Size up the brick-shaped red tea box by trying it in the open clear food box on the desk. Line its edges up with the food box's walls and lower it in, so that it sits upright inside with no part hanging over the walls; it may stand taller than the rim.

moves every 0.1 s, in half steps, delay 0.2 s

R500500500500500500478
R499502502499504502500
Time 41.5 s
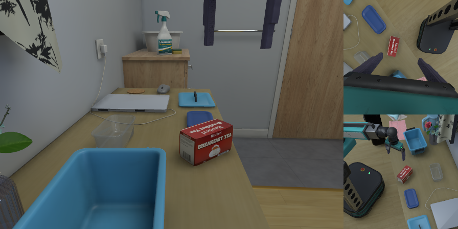C521 R536506371500600500566500425128e555443356

R502504505497512503500
R503508508493522506500
R505510508492528510500
R506512511492532510500
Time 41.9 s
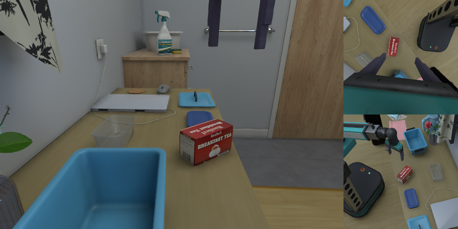C521 R536507372498600498561500421106e555444357

R508514512490534509500
R506514513487536510500
R506512513487536510500
R506512511486534508500
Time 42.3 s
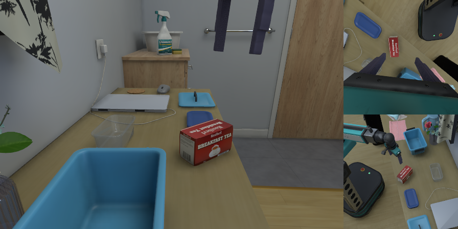C521 R538510374490599493540497409106e561446362

R505514510486534508500
R504516512486534508500
R506514511484534507500
R506514511483534506500
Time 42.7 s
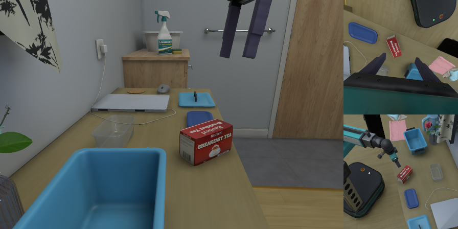C521 R539513377481597486515489402106e568450368

R504514512483534504500
R504514512483532504500
R505514510483532504500
R505514510481532505500
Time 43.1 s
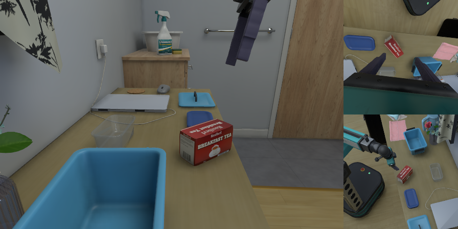C521 R540516380473594480491477403106e573454373

R504514512481532505500
R504514512483534504500
R503516510483534504500
R503516510483532506500
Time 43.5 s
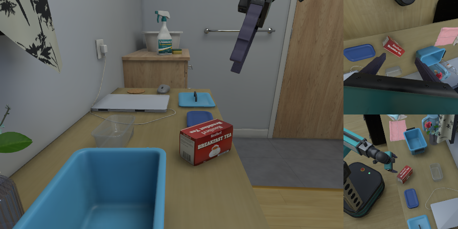C521 R541519382464590475469463412106e579459379

R502516511481532505500
R502516511479532505500
R503516510480532503500
R503516510478530502500
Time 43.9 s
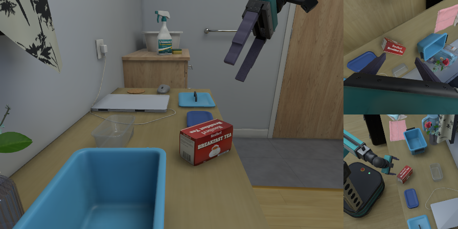C521 R541522384454584473451450429106e585465382

R501516509476528501500
R501516509474528501500
R502518507474526501500
R502516507474526501500
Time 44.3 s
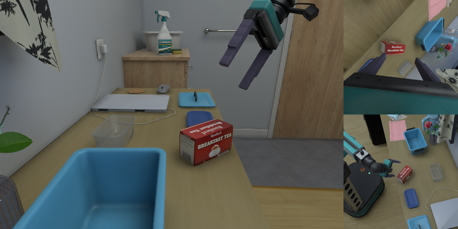C521 R542526386447579469438439452106e590471385

R500518506472526500500
R500518506472524500500
R500518506470524499500
R500516504471524497500
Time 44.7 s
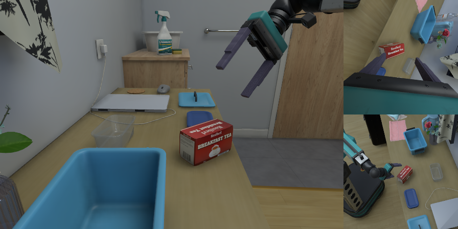C521 R542530388440572465431431478106e594478389

R499518504471522497500
R499518504469522497500
R499518504468522498500
R497518503468520498500
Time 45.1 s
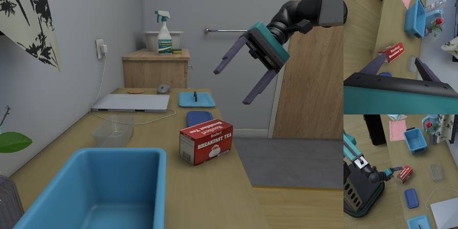C521 R542534389434564461428431506106e597486393

R497518503467520496500
R497518503467518496500
R496518500467516496500
R496518499465512495500
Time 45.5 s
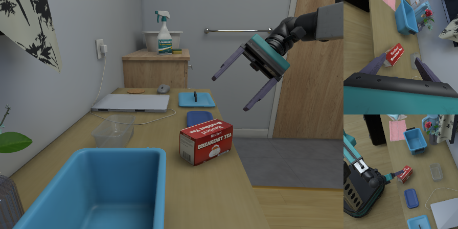C521 R541538390429556456430438534106e599494397

R496518499464510494500
R494516498464510494500
R494516498464512494500
R494518498466512493500
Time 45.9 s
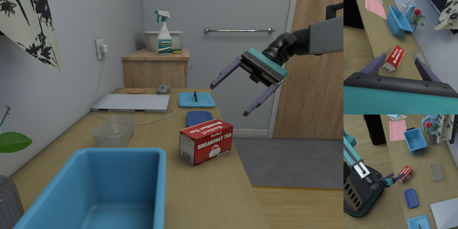C521 R540542390427546449432452555106e600503401

R494518498466512493500
R493518497464512493500
R493518497464510493500
R493516497468510494500
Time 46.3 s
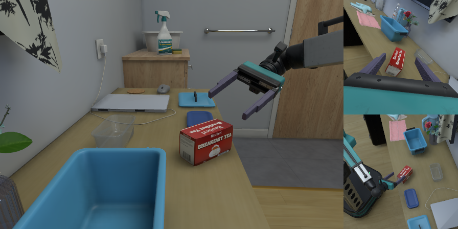C521 R539546389424536445436473572106e600513404

R493514497472508494500
R494510498476506495500
R494508498482504495500
R496504499491504496500
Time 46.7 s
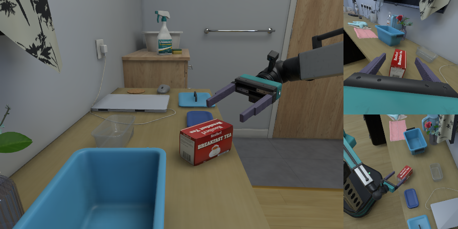C521 R538549389422527443440494580106e600522406

R498502499496502499500
R500500500
hold
hold
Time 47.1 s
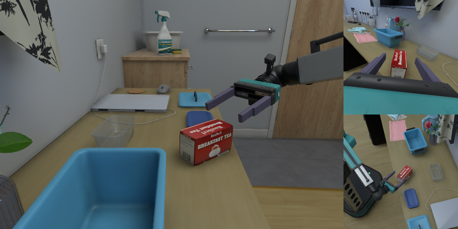C521 R537550388421524443441501581106e600524406

R496514494
R489530489
R482542486
R480546486
R482542486
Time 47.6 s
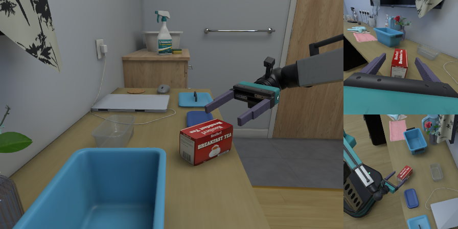C521 R536553387421524443441500581106e599527405

R485534490
R490524494
R493518495
hold
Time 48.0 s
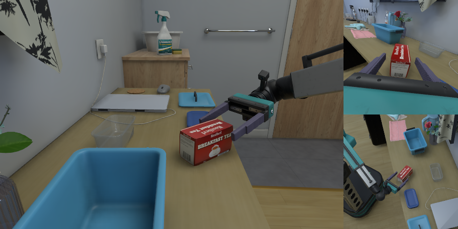C521 R532562385421524443441500581106e596535403

R499502497
R500500500500500500460
R500500500500500500460
R500500500500500500460
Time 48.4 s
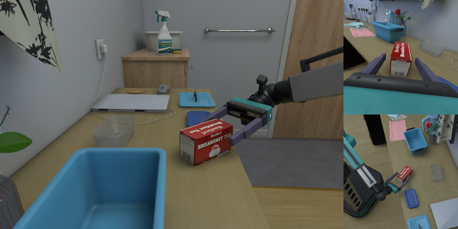C521 R531564384421524443441500581106e595537403

hold
hold
R498500499500500500471
hold
hold
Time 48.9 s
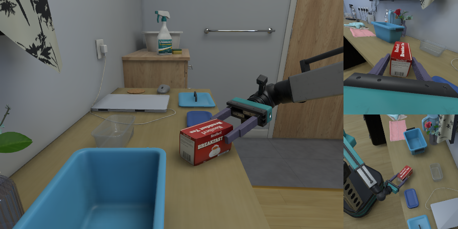C521 R531564384421524443441500581066e595537403

hold
hold
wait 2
R500484500503500499500
R497468501504498495500
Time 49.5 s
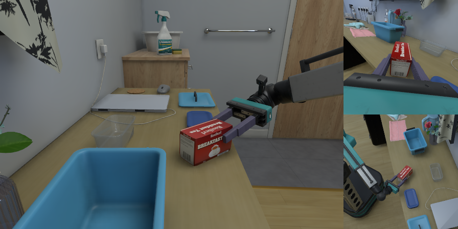C521 R531564384421524443441500581065e595537403

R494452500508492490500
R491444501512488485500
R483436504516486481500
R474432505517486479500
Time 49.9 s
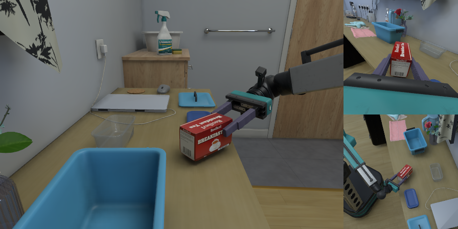C521 R531560384423528443440500580065e593529403

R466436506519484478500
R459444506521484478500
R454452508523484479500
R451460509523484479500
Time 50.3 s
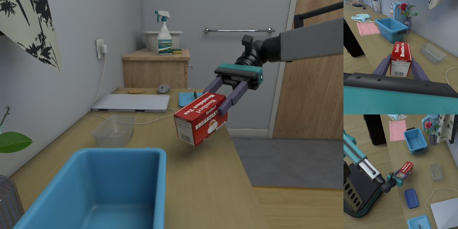C521 R525544385437549440431500572065e581505405

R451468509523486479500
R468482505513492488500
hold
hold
